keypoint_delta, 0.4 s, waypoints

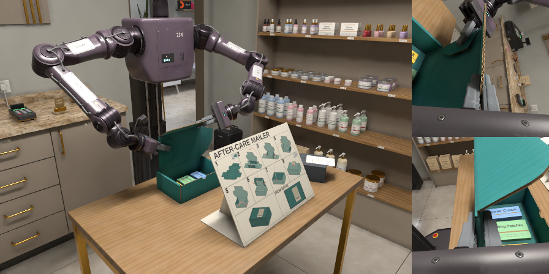R -155 483 1152, 68 42 60, 66 1 -75, 9. L -30 412 1226, -93 28 -23, -36 -85 40, 2. Base. Camera 1454, 0 36 93, 100 0 0

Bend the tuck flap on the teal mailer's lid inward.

R500500501505501493494500507 L507529491495464506485461517 B500500500
